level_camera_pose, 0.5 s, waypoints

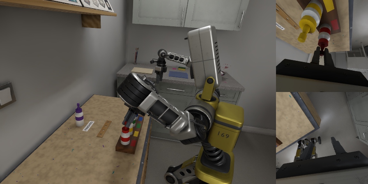R 190 414 1177, 0 100 0, 47 0 88, 60. L -28 450 638, -44 81 -39, 67 0 -75, 14. Base. Camera 1481, 2 40 91, 100 -6 0
R548603544500600500547500588060 L493613410456581461567500425014 B500500500

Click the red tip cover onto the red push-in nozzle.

R548604544 L492609409456581461566500425027
